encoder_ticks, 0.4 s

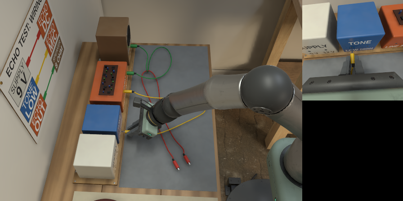R joints -15 37 -35 119 121 28 60, 617 -106 53, 66 -1 -75, -1 -100 0, 11. Torso joints 462. Camera 490 458 1013, 5 -59 -81, -100 -6 -3
1873,2471,1646,3401,3424,2371,2729,11,462

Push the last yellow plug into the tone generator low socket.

1885,2485,1664,3364,3400,2355,2762,0,462
